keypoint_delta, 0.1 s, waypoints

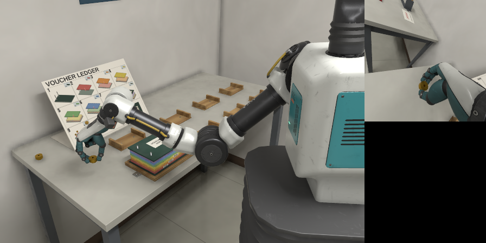R -305 549 831, -1 100 0, -100 -1 -7, 20, tips 15 29 124, 24 64 125, 7 65 125, -10 40 57, -21 40 52. Base. Camera 651, -1 45 89, 100 2 0

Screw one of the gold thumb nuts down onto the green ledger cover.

R528488569484499511520500488t501514496i499492498m500494497r500502499l500501499 B500499500
